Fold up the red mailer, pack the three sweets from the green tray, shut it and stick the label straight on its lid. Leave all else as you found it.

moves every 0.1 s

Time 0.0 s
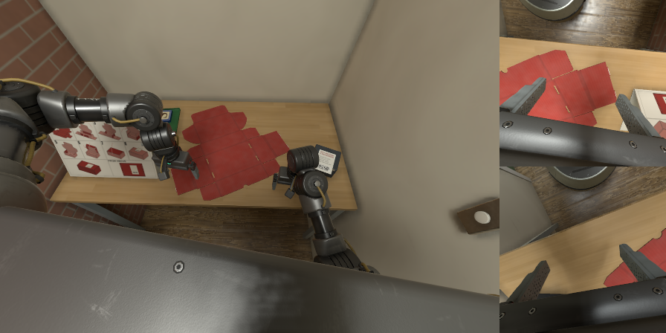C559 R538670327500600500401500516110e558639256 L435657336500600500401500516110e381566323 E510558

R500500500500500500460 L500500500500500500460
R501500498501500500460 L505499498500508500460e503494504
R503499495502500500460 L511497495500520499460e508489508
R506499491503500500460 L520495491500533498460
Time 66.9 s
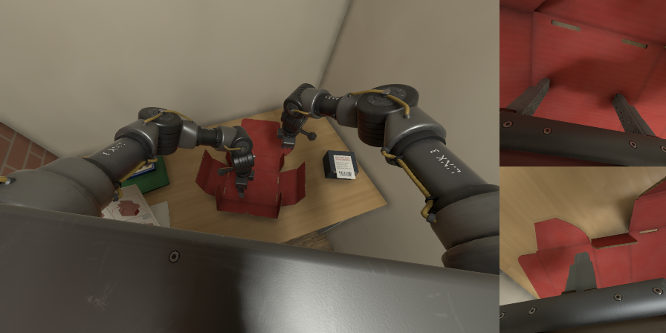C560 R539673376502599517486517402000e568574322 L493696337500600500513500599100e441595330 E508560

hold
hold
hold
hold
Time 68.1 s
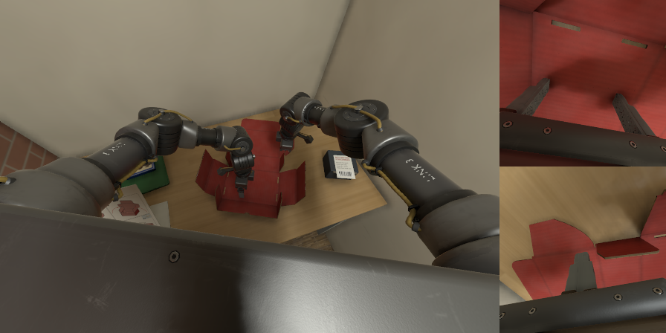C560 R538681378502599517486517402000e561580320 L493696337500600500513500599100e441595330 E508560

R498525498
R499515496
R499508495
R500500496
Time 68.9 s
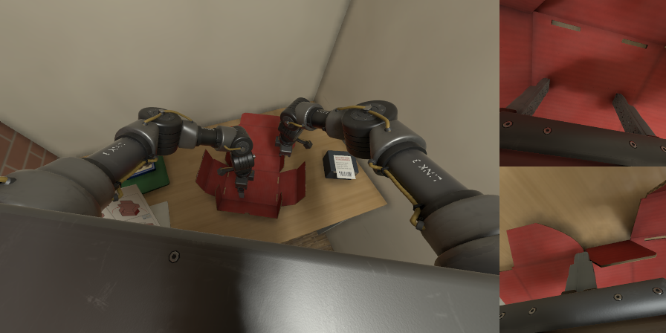C560 R538684373502598517487517402000e566581320 L493696337500600500513500599100e441595330 E508560

R498478480502500500500
R496481475503500500500
R496484472503500499500
R494489470504500499500
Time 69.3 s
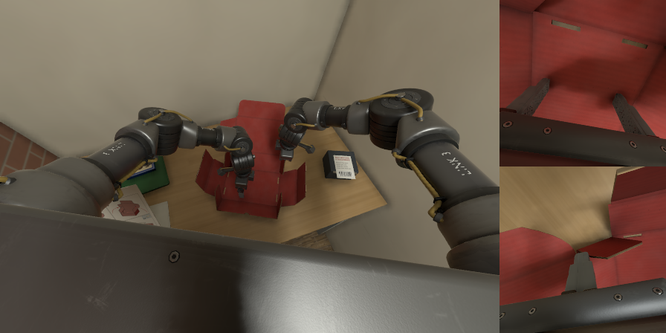C560 R536675363503597523487523404000e577574321 L493696337500600500514500599100e441595330 E508560

R494494470506500499500
R493499469508500499500
R493504469509500499500e506507497
R493508472509499499500e499508498
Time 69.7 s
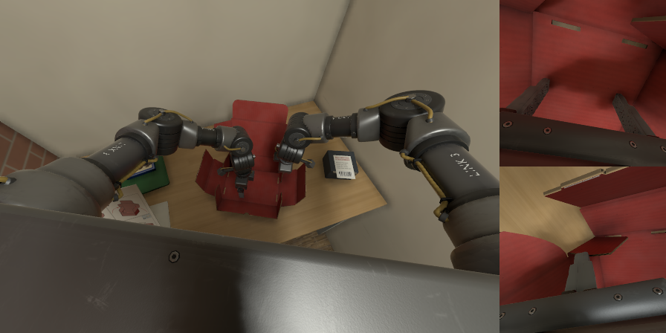C560 R534673351505593535488536407000e582574321 L493696337500600500514500599100e441595330 E508560

R494511477507500499500e496513497
R495513483504500500500e496513497
R497514488501500500500e497512497
R499514495
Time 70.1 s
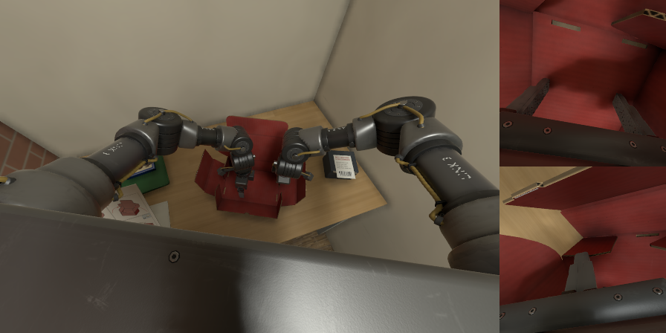C560 R532676345505591541488541410000e581578320 L493696338500600500514500599100e441595331 E508560

R500514499 L499506500500500500510
L499495499
R501511504 L498479499
L498458500
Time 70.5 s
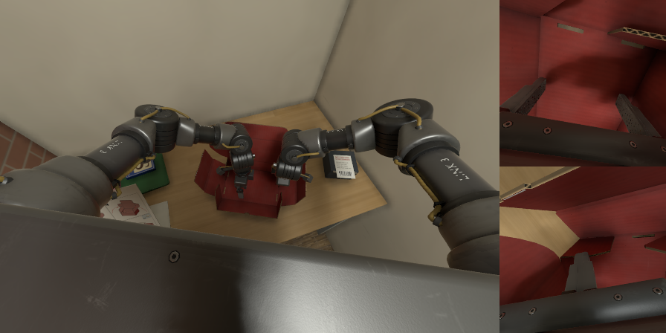C560 R532677344505591541488541410000e581579320 L492690337500600500514500599110e440593331 E508560

L497446499e486468515
L491446492e485457518
L481453486e483453517
L467464480e473460512
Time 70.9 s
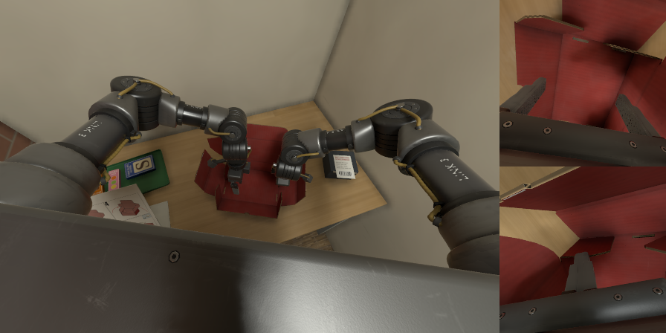C560 R532677344505591541488541410000e581579320 L487670332500600501514499599110e433579338 E508560

L458476478e467467507
L451492481e460480501
L453506488
L468523495
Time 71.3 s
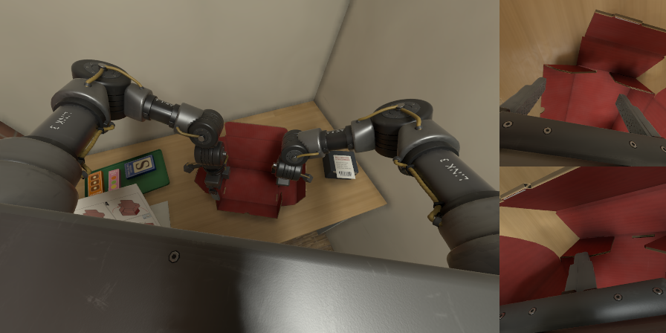C560 R532677344505591541488541410000e581579320 L470668325500600501514499599110e419570338 E508560

L486533500e485528489
L498527502e496524492
L500513502e499511496
L500502503500499500500
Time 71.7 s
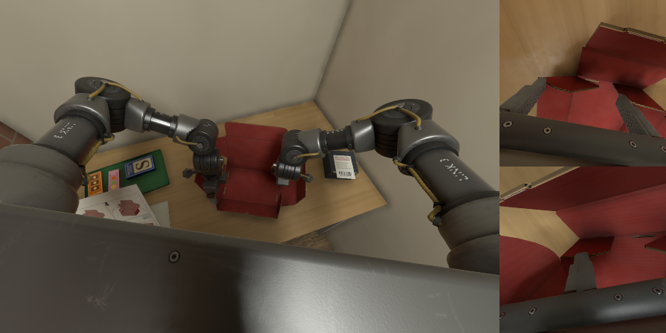C560 R532677344505591540488541409000e581579320 L468676325500600500514500599110e415578335 E508560

L500501502
hold
L501501504
L502500508
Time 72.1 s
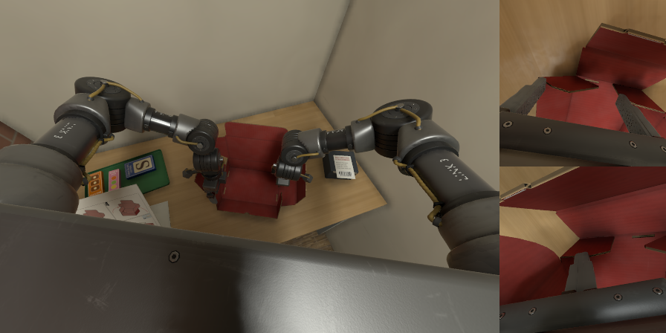C560 R532677344505591541488541410000e581579320 L468676325500600500513500599110e415578335 E508560

L502497513500500500494
L503495517
L503495519499500500486
L503498520
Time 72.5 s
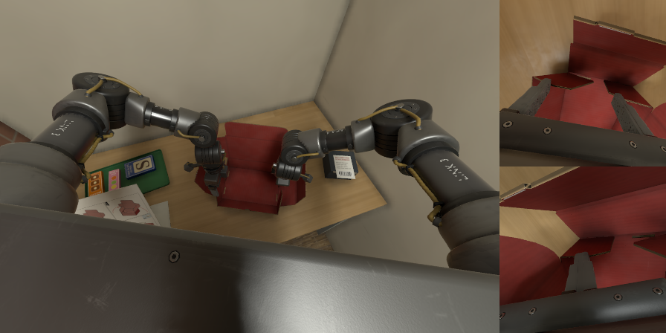C560 R532677344505591541488541410000e581579320 L469674331500600500513500599096e415576336 E508560

L503501520500500500491
L504503519
L504505518500500500492
L504507516
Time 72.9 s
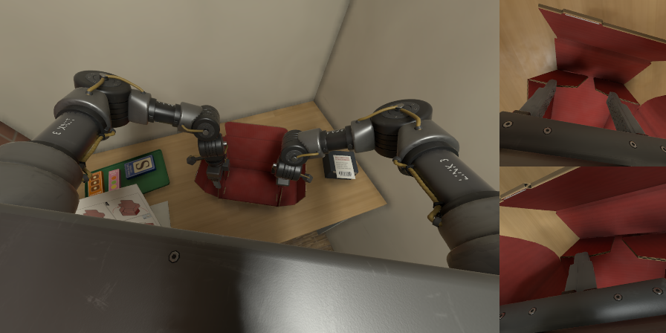C560 R532677344505591541488541410000e581579320 L470674337500600499513501599080e417575337 E508560

L503508515500500500496
L503508513501500500500
L503509510
L503510507
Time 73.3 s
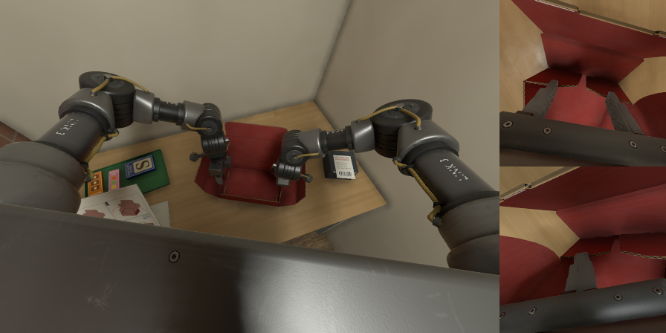C560 R532677344505591541488541410000e581579320 L471676341500600500513500599076e419576337 E508560

L502510505
L502510502
L502510500
hold
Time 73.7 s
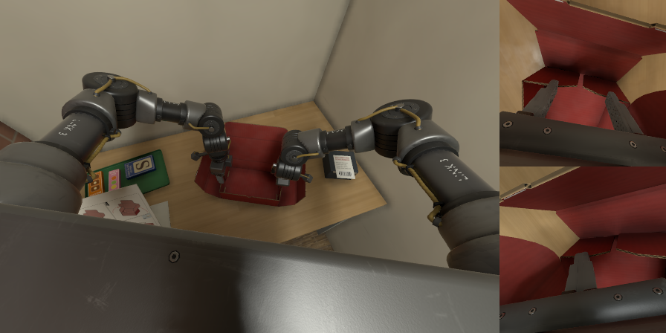C560 R532677344505591541488541410000e581579320 L472677343500600500513500599075e420576337 E508560

hold
hold
R503495498496500500500
R506480491493503502540
R510468483491512506540
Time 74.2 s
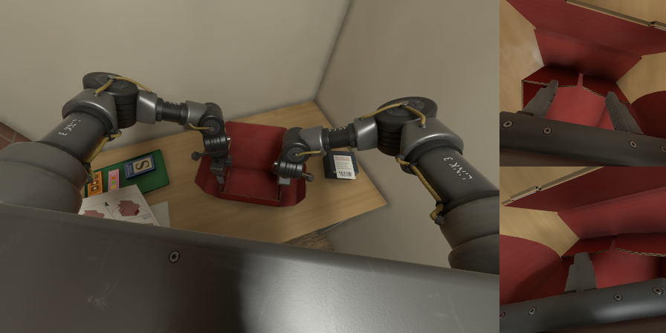C561 R533674341505593537487537408000e583577319 L472677342500600499513501599075e420576336 E508560

R514465477490522510540e525478500
R517468475490528512540
R519472477490531513540e532477495
R522478480491533512540e535478493
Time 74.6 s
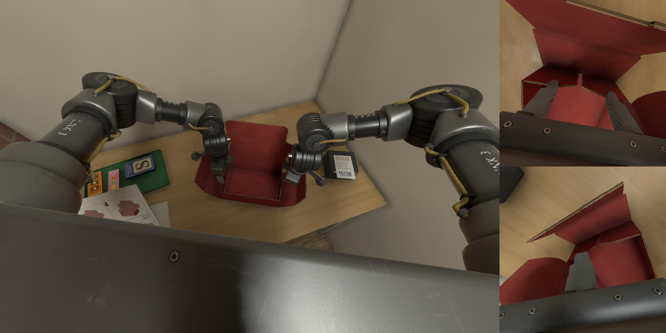C560 R539661332500597524452521415000e594568319 L472677342500600500513500599075e420576336 E508560

R525485486491534511540e537484489
R531493491492535510540e540495483
R535499496494536509540e540498480
R537502499495536508532e541501477
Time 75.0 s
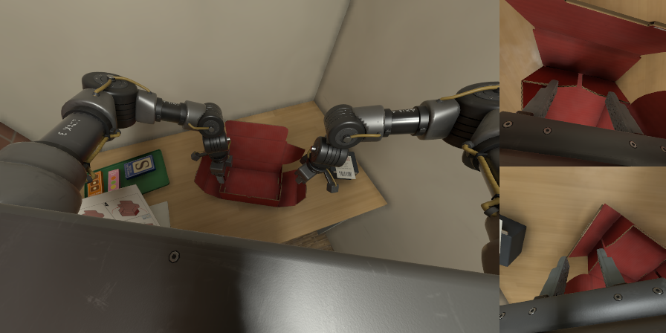C561 R549656328496599515420506440045e610564313 L472677342500600500513500599075e420576336 E508560

R536504500494535508500e539506474
R532511500494535508500e534514473
R527518501494534507500e527519475
R522520501495529506500e519516480
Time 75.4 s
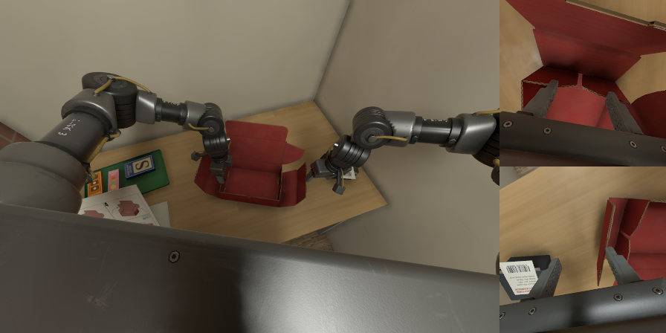C561 R564660328491599510401492491070e623569303 L472677342500600500513500599075e420576336 E508560

R516516502496523505500
R509509502498513503500
R503504501
R500501501500501500500
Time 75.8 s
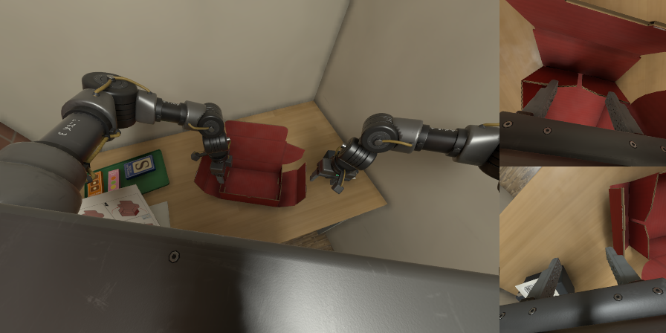C561 R568665328488599508402487513070e627572299 L472677342500600500513500599075e420576336 E508560

hold
hold
R496523501501499504500
R492543501502499509500
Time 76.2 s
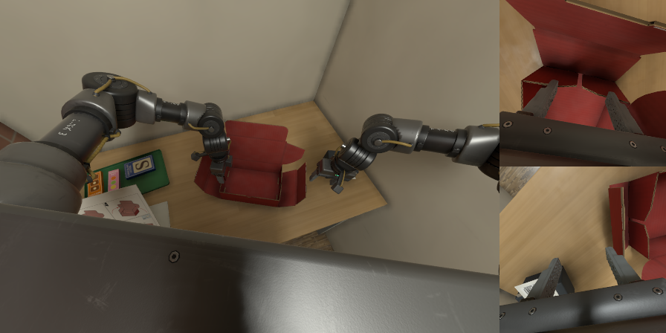C561 R568667329487599509402486513070e627573298 L472677342500600500513500599075e420576336 E508560

R489544500502499512500
R488526503502499513500
R481511504502499512500
R473502505502499511500
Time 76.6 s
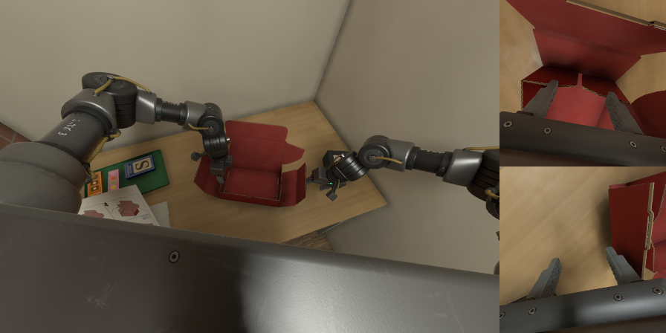C561 R562679329471595510405470511070e628584292 L472677342500600500513500599075e419576336 E508560

R462494506502500508500e489506508
R455491507501500506500e481504516
R451492508
R452497507499500499500
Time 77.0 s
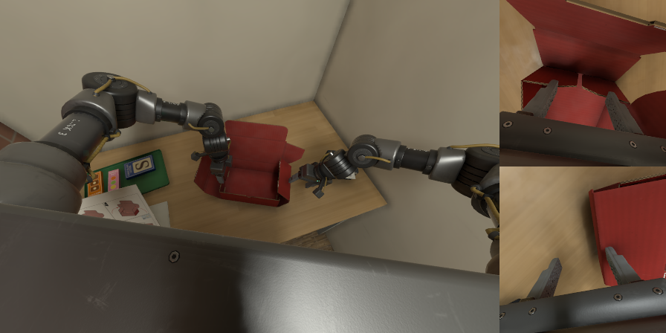C560 R546676331462592512408461510070e622586297 L472677342500600500513500599075e420576336 E508560

R460502506499500496500
R467505505499500495492
R474506504499500497500
R476505504498500499481
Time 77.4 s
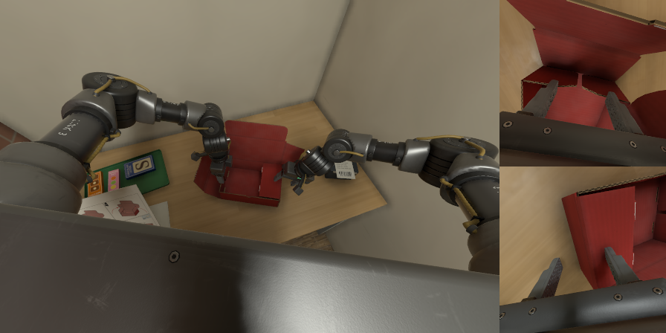C560 R533677333466594511407465511062e609589305 L472677342500600500513500599075e420576336 E508560

R483502503497500499500
R488501503497500497500e480496513
R494507505499500490500
R499514507501501484500
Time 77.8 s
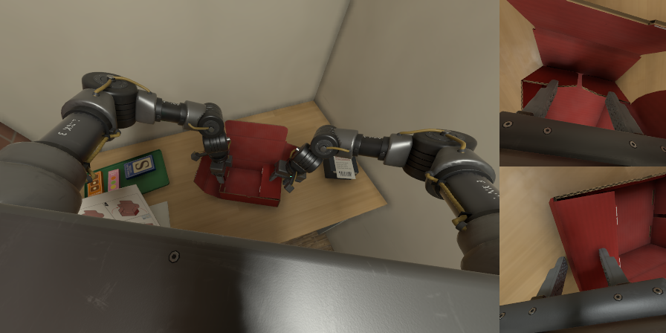C560 R527678334471595508405470512051e601588309 L472676342500600500513500599075e420576336 E508560

R502517507503501484500
R504516507504501487500
R506515505505501489500
R505516505506502489500
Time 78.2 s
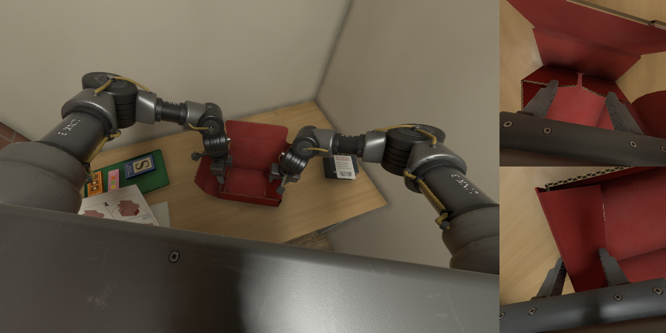C561 R529684336489599513402487512051e590589313 L472676342500600500513500599075e420576336 E508560

R508521506509502488500
R508525506511502489460e484522492
R507519504508501493460e492519491
R505509502503501497460e498510495
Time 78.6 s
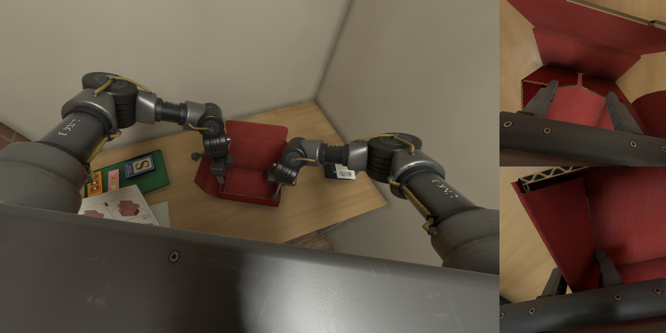C561 R531692338502597525401499514034e584596311 L472677342501600500513500599075e420576336 E508560

R504503501501500499466
R503501501500500499500
hold
hold
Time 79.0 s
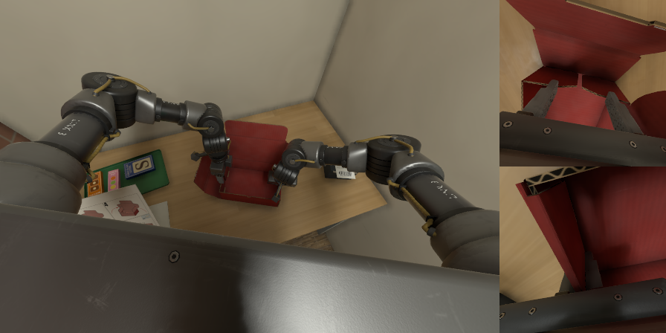C560 R532692338504597526401500514009e584596311 L471676342500600500513500599075e419576336 E508560

hold
hold
R499503501500500500507
R500505501
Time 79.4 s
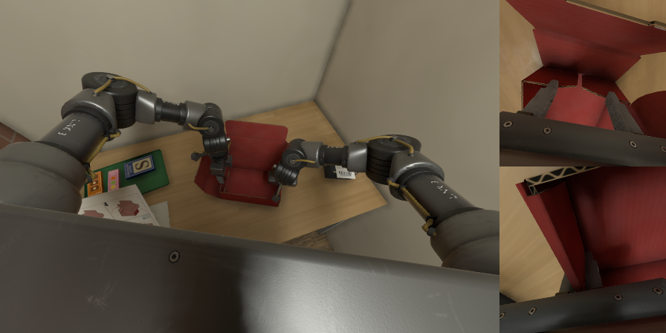C560 R532692338504597526401500514008e584596311 L472676342500600500513500599075e420576336 E508560

R500507501
R500509501
R500511501500500500507
R500512501
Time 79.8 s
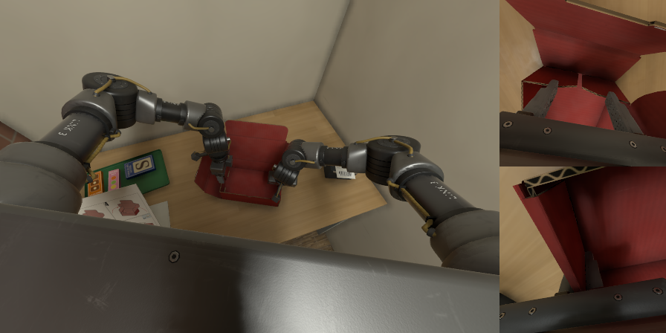C560 R532693339504596527401501514009e584597311 L472677343500600501513499599075e420576337 E508560

R500513501
R500514500
R500516500499500501507
R500518500
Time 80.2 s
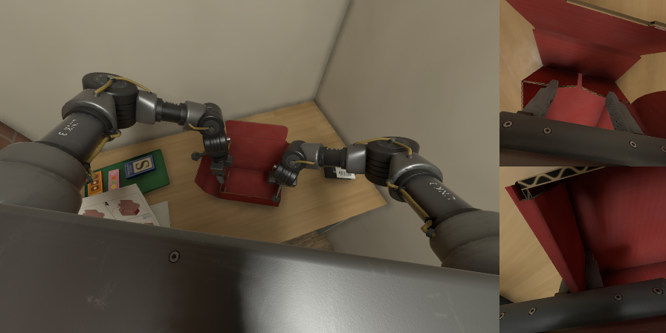C560 R532694339504596527401501514009e584597311 L472677343500600501513499599075e420576337 E508560

R500518501
R500516501500500500500
hold
hold
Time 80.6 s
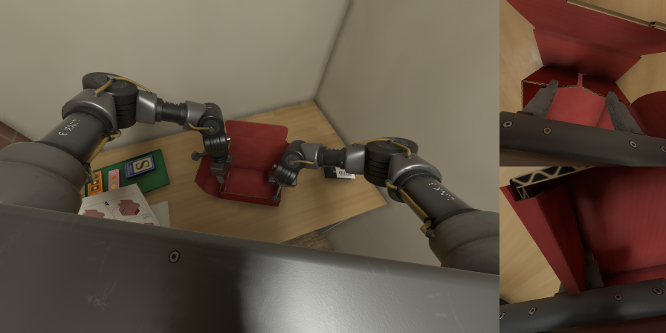C560 R532695339504597525401501514009e584598311 L472677343500600500513500599075e420576337 E508560

R500510502 L497492494e497491502
R500506502 L495477491500499500495
R500505502 L489467494503489498500
L484467498506477495500
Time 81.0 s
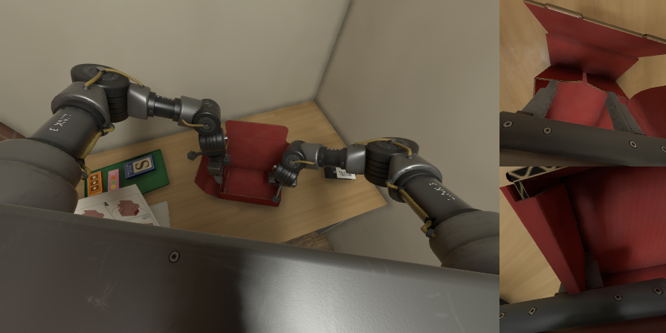C561 R532694338504597525401500514009e584598310 L470669339501600501508498600075e416571337 E508560

L479471501508469493500
L477475502508467492500
L475481504505466493500
L472487506501465494500
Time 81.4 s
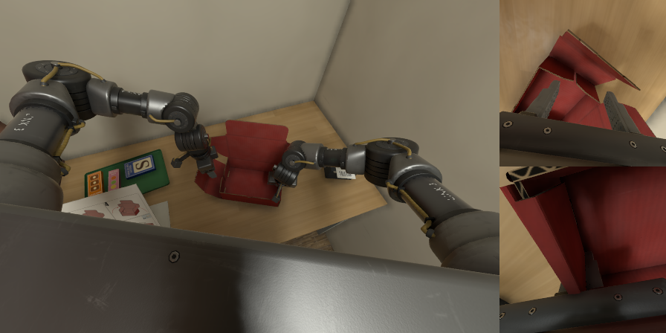C560 R533695338504597525401501514009e584598310 L461659340507599514464490593070e400567333 E508560

L469495509496465495500e466493486
L465500510494465494500e465496482
L463503511493466494500e464497480
L463505510493466494500e467499479
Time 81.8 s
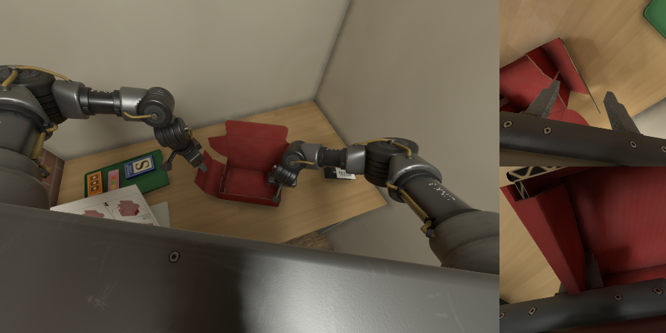C560 R532695338504597525401500514009e584598310 L448657343509599512425499566070e386565326 E508560

L468511510492466495500
L475518509492466495500
L481520508493470496500
L486516507495477497500
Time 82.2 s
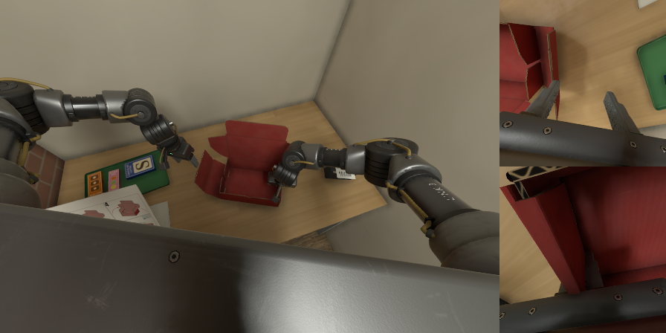C560 R533695338504597525401501514009e584598310 L437663346512599506404510526070e379568319 E508560

L492510504497487498500
hold
hold
hold
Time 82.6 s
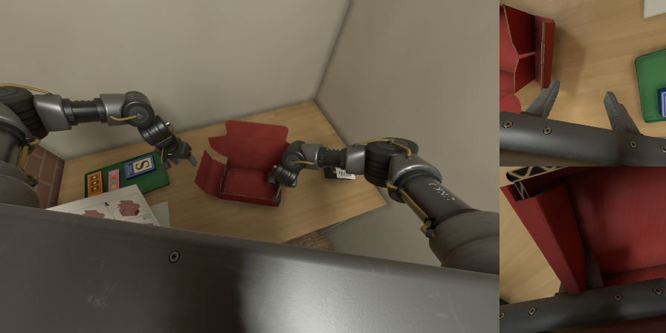C560 R533695338504597525401501514009e584598310 L435665347513599505402512514070e377570318 E508560

hold
hold
hold
L500501502
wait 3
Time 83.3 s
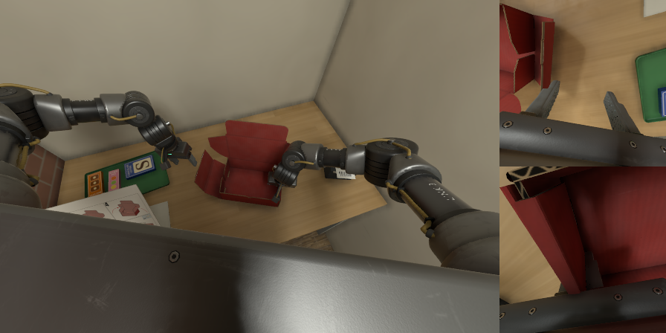C560 R533695338504597525401501514009e584598310 L435665347513599505402512515070e377570318 E508560

L504524500499500495500
L508544500499501490500
L511545499498501488500
L514525500499501487500
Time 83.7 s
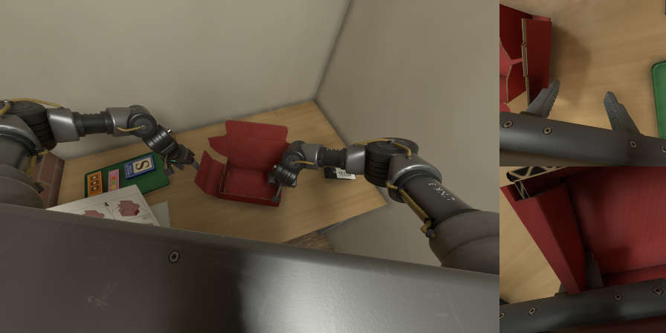C561 R533695338504597525401501514009e584598310 L438677346523597503404522515070e378578316 E508560

L521509498499500488500e500508497
L529499496499500490500
L539493495499501492500
L545490494499501494500
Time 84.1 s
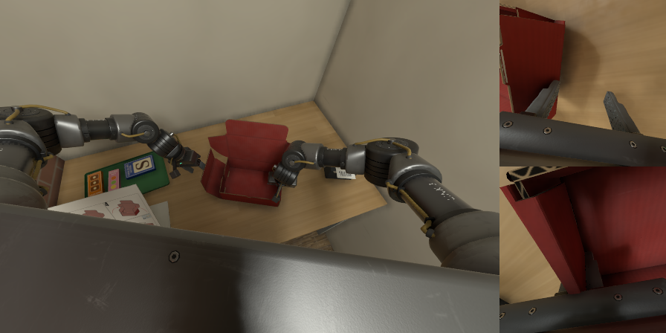C560 R533695338504597525401501514009e584598310 L448678345536593502408536515070e379580316 E508560

L548493493
L547498493499500501497
L541503494500500503500
L533506495500500504492e530506516
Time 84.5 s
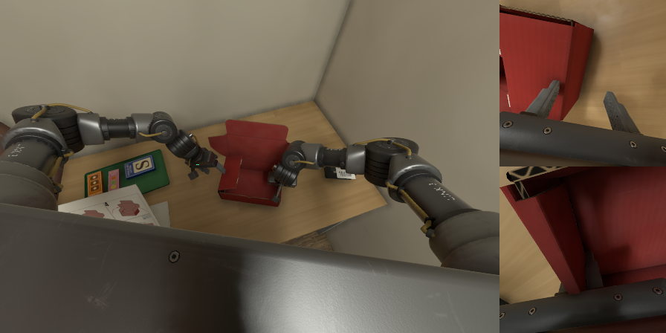C560 R532695338504597525401501514009e584598310 L466676343538593501408537515069e388584321 E508560

L526505497499500503500
L523505497498500503488
L518503499498500503500
L513502500499500504500
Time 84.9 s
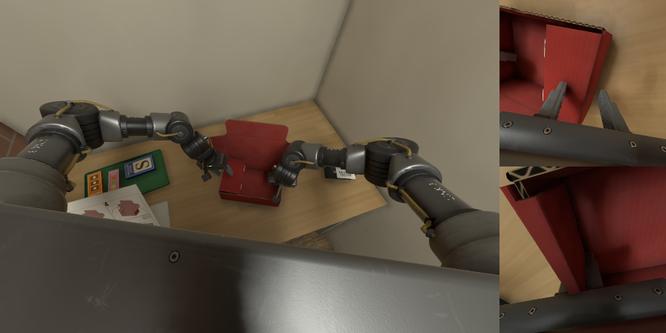C560 R532695338504597525401501514009e584598310 L475677341534594500407534515050e398585326 E508560

L507508504502499509500
L502514507505499514500
L500518508507499515500
L498516508508499512503
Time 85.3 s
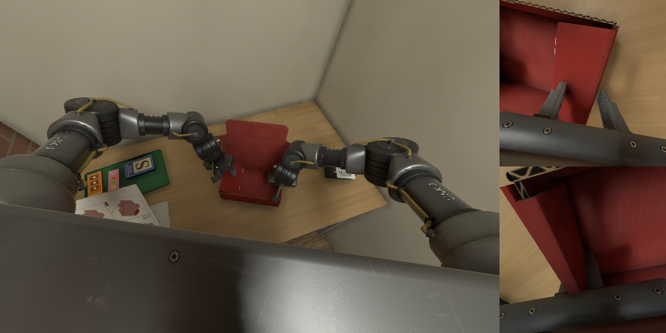C560 R533695338504597525401501514009e584598310 L477680343522597503404522515050e408586330 E508560

L497515507508499509500
L496516507509499508500
L494522508511498508500
L493525509513498508460e514515496
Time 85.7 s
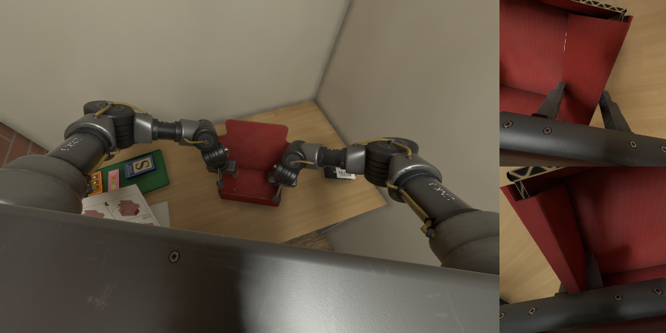C560 R533695338504597525401501514009e584598310 L475687345509598517401506515053e414590330 E508560

L494519506510498505460e509510497
L496509503505499502460e504504499
L497503502501500501460e500501499
L496501502500500501466
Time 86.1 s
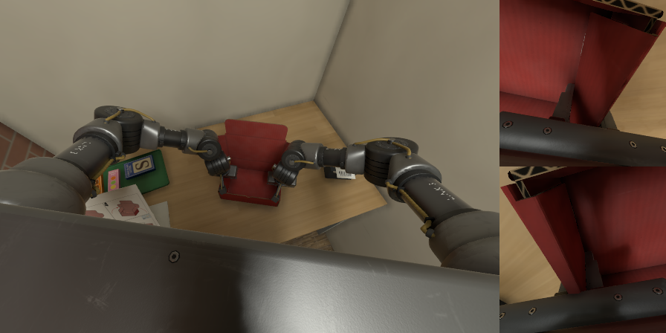C561 R532695338503597525401500514009e583598310 L474692346504597526401501514022e416593329 E508560

hold
hold
hold
hold
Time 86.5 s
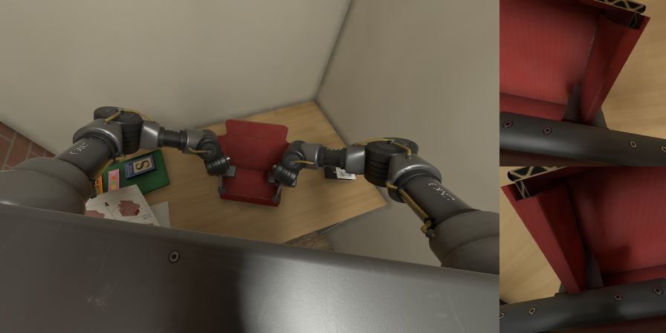C561 R532695338504597525401500514009e584598310 L473692347503596526401500514009e417593328 E508560

hold
L502502500500500499507
L501504501
L501506501
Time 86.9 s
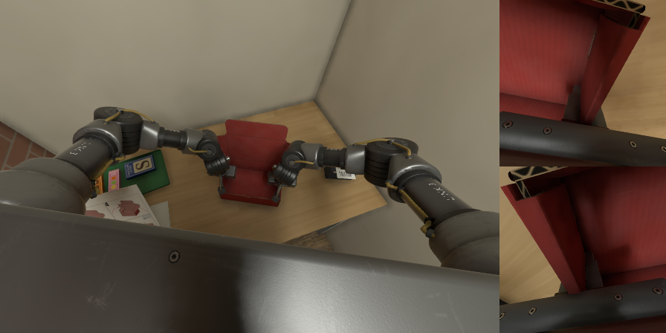C560 R532695338504597525401500514009e584598310 L473693347503596526401500514009e416593329 E508560

L501508501
L501510501499500500507
L501512501
L501513500499500500507
